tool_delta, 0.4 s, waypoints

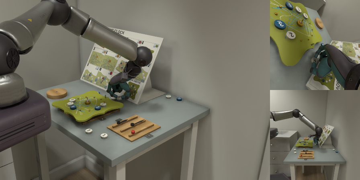R -57 486 1128, 9 98 19, -90 0 44, 8, tips 18 30 107, 20 62 108, 7 44 68, -10 40 60, -21 40 55. Base. Camera 507, 1 37 93, 100 -2 0

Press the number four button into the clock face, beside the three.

R569513446500500498492t500513494i501486492m500500496r500501497l500501498 B500500500
